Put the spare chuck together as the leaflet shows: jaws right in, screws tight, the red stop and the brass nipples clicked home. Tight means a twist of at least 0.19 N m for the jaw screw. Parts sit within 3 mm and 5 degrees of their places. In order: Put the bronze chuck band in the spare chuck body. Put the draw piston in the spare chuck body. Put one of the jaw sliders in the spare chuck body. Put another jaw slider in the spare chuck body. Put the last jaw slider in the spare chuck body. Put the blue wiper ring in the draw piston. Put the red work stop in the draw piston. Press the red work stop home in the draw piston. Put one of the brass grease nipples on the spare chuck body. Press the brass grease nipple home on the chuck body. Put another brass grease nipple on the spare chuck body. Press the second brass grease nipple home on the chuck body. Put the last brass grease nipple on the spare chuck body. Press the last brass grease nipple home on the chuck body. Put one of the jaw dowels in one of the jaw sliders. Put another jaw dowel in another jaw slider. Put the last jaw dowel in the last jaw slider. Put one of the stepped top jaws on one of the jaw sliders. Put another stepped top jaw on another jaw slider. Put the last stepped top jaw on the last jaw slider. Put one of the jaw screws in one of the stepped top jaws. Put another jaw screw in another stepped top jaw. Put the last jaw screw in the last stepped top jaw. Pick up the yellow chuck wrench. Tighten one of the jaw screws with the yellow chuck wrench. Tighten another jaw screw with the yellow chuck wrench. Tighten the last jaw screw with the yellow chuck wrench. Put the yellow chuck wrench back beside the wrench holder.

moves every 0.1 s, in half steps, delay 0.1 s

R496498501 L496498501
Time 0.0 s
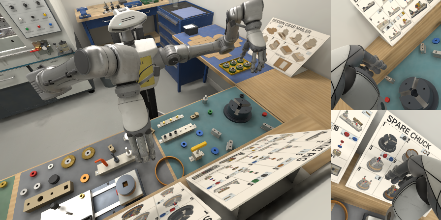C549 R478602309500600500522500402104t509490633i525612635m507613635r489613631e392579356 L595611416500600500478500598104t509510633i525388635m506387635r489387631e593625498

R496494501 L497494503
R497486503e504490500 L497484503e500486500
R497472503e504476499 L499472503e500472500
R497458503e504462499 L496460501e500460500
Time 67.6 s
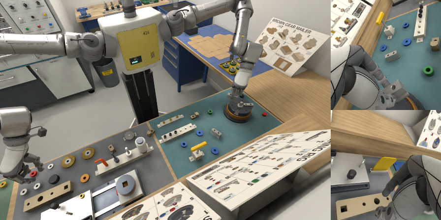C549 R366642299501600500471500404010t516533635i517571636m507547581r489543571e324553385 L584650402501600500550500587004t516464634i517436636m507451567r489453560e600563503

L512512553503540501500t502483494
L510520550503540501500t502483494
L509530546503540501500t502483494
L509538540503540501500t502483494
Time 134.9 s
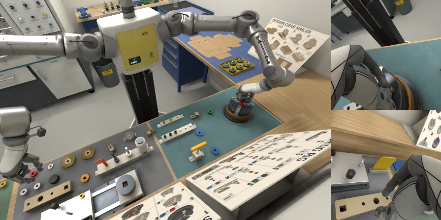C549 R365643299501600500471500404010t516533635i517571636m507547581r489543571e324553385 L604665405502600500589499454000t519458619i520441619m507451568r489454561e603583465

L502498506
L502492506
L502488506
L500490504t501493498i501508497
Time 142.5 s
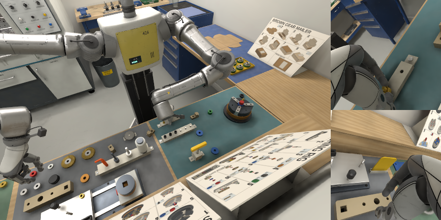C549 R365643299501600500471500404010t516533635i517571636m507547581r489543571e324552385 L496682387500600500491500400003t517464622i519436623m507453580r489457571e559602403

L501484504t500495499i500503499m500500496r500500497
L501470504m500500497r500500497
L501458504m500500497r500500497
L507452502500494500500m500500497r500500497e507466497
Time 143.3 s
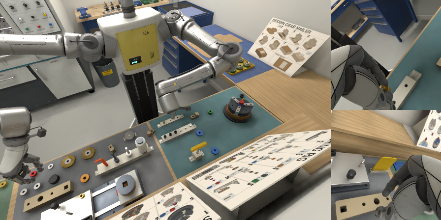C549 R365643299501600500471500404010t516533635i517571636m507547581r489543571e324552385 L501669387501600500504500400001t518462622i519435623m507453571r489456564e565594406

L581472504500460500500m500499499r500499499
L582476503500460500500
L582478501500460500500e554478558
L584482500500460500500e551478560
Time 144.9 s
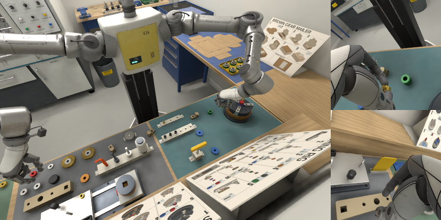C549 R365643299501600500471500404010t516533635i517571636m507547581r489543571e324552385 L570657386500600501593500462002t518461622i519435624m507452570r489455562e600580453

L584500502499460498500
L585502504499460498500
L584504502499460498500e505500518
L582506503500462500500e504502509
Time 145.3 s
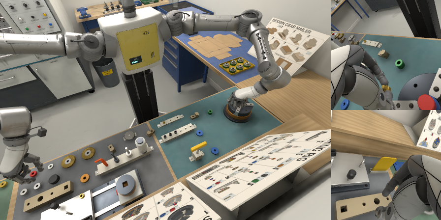C549 R366643299501600500471500404010t516533635i517571636m507547581r489543571e324552385 L588657386501600500600499490002t518461622i519435624m507452570r489455562e602580461

L575512501500466500500e500508504
L558516501497472499500
L536518504499480498500t500496499i500505498r500499499
L516510502499488498500
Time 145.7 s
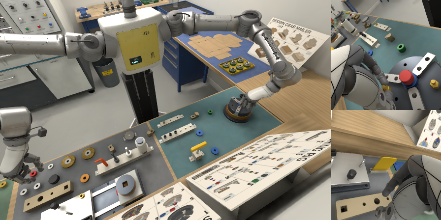C549 R366643299501600500471500404010t516533635i517571636m507547581r489543571e324553385 L602660386500600501599500513002t518461622i519435624m507452570r489455562e602581463

L505506502
L501500502
hold
hold
L499502503
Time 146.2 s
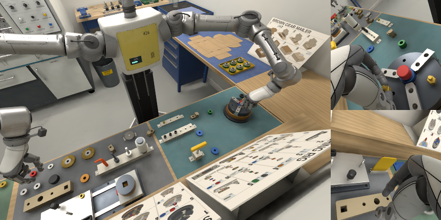C549 R366643299501600500471500404010t516533635i517571636m507547581r489543571e324552385 L603662386501600501599499517002t518462623i518435624m507452570r489454562e603582464

L499506503501500502500
L501508502501500504500
L501508502501500504500
hold
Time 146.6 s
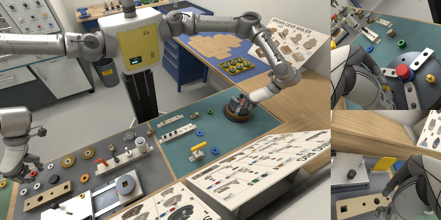C549 R366643299501600500471500404010t516533635i517571636m507547581r489543571e324552385 L603663386499600501599501517002t518462623i518435624m507452570r489454562e602583463

L499500503501500502500
hold
hold
L501504502
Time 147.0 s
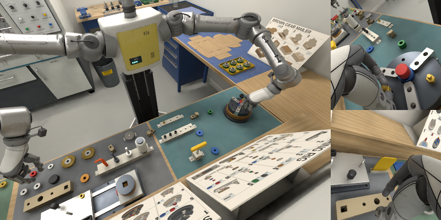C549 R366643299501600500471500404010t516533635i517571636m507547581r489543571e324552385 L603663386498600502599502517002t518462623i518435624m507452570r489454562e602584462

L501508502498500501500
L501510502
L499508503
L499506503
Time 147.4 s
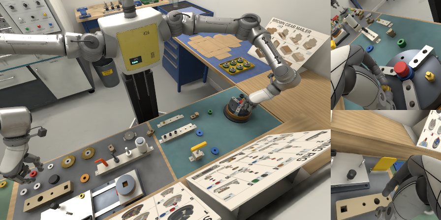C549 R366643299501600500471500404010t516533635i517571636m507547581r489543571e324552385 L603665386497600501599502517002t518462623i519435624m507452570r489454562e602585462

hold
hold
hold
Lt500498499i501503499
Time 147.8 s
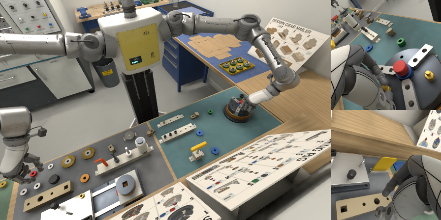C549 R366643299501600500471500404010t516533635i517571636m507547581r489543571e324552385 L603666386497600501599502517002t518462623i519435624m507452570r489454562e602585462

Lt500500499i500501500
Lt500501500i500499500
hold
Lt500501500i500499500
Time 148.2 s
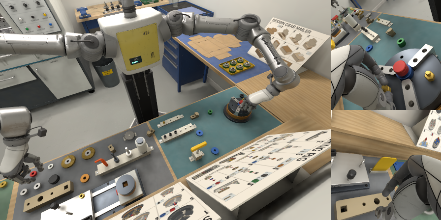C549 R366643299501600500471500404010t516533635i517571636m507547581r489543571e324552385 L603666386497600501599502517004t517463623i518434624m507452570r489454562e602585462

Li500499500
Lt499503500i499496500
Li499497500
Lt500503500i500499500m500501505r500502505
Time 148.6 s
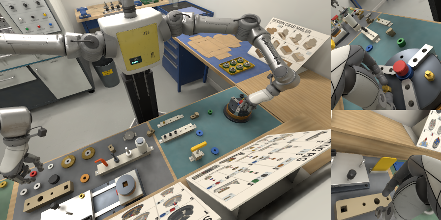C549 R366643299501600500471500404010t516533635i517571636m507547581r489543571e324552385 L603666386497600501599502517007t517465623i518431624m507452570r489454562e602585462

Li500501500m500500506r500502507
Lm500500507r500502507
Lm500500502r500501504
Lm500500502r500500503
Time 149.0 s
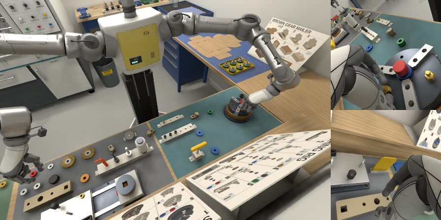C549 R366643299501600500471500404010t516533635i517571636m507547581r489543571e324552385 L603666386497600501599502517009t517467623i518431624m507453577r489457569e602585462

Lm500500502
L499494503
L499490503499500498500m500500502
L500488500499500496500
L498490501498500494500
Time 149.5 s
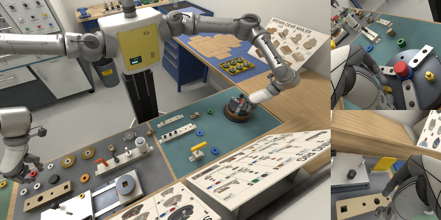C549 R366643299501600500471500404010t516533635i517571636m507547581r489543571e324552385 L603665386497600501599502517009t517467623i518431624m507453579r489456571e602585462

L498492501
hold
hold
Lt501496500i501504500m500500501
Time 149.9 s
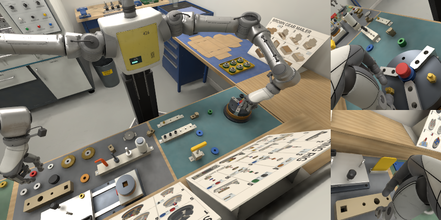C549 R366643299501600500471500404010t516533635i517571636m507547581r489543571e324552385 L603664386500600500599500517009t517467623i518431624m507453580r489456571e603584463

Lt501494500i501505500
Li501506500
Lt501494500i500505500
Lt501494500i500505500
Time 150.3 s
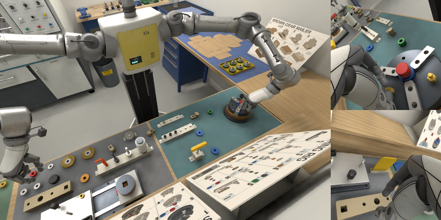C549 R366643299501600500471500404010t516533635i517571636m507547581r489543571e324552385 L603664386500600500599500517000t518462623i519437624m507453580r489456571e602584463

Lt501494500i500506500
Lt500497499i500504498
Lt500495497i501507496m500500497r500500498
Lt501492495i502509494r500500497
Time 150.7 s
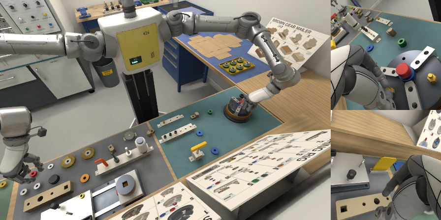C549 R366643299501600500471500404010t516533635i517571636m507547581r489543571e324552385 L603664386500600500599500517000t518460624i519438625m507453580r489456571e603583463

Lt501491496m500500496r500500497
L501502502t501491496m500500497r500500497
L501508502t501491497m500500497r500500497
L499518503t501491497m500500497r500500497
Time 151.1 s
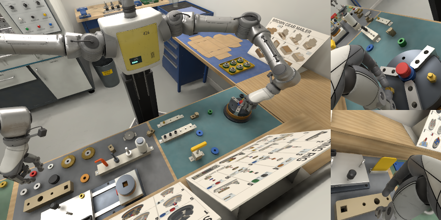C549 R366643299501600500471500404010t516533635i517571636m507547581r489543571e324552385 L603664386500600500599500517000t518460623i519438624m507453576r489456568e602584463

L499530503
L501536504t501491497m500500497r500499497
L502542506
L502542506t501490498i501508498m500500497r500499497e497516486
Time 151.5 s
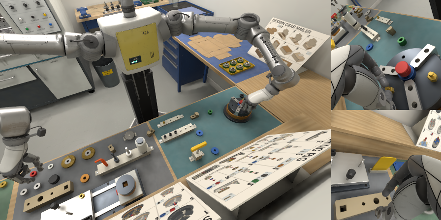C549 R365643299501600500471500404010t516533635i517571636m507547581r489543571e324552385 L602665385500600500599500517000t518461621i519439622m507453572r489456564e602585462

hold
Lt501489499m500499497r500499498
hold
L505536507
